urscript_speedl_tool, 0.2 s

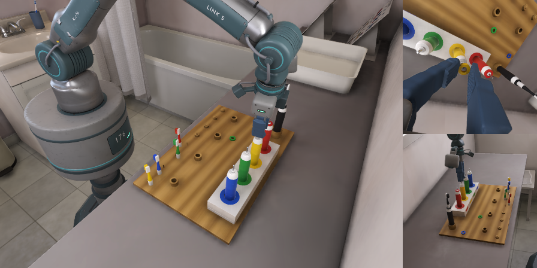R 167 423 527, 7 97 23, 40 -24 88, 20. Camera 616, 0 65 76, 100 0 0

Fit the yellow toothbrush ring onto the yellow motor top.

speedl(in_tool([-0.002, -0.010, 0.023, 0.00, 0.00, 0.00]), a=5)
rq_move(205)
